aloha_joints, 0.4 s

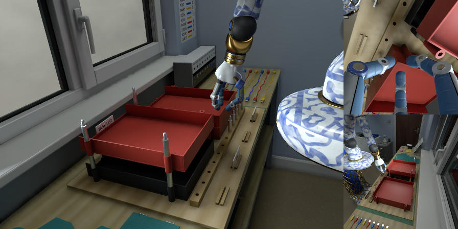R joints 6 22 -5 141 49 6 -59, 405 -52 157, 23 1 -97, 97 1 23, 22, tips 0 -19 146, 17 9 146, -17 9 147. Torso joints 584. Base. Camera 185 745 519, 41 -81 -42, -90 -42 -8
[0.113, 0.391, -0.080, 2.452, 0.856, 0.109, -1.036, 0.16, 0.000, -0.019, 0.146, 0.017, 0.009, 0.146, -0.017, 0.009, 0.147, 0.584, 0.000, 0.000, 0.000]

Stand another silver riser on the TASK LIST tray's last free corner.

[0.673, 0.581, 0.307, 2.424, 0.812, -0.087, -1.259, 0.16, 0.000, -0.019, 0.146, 0.017, 0.009, 0.146, -0.017, 0.009, 0.147, 0.584, 0.000, 0.000, 0.000]
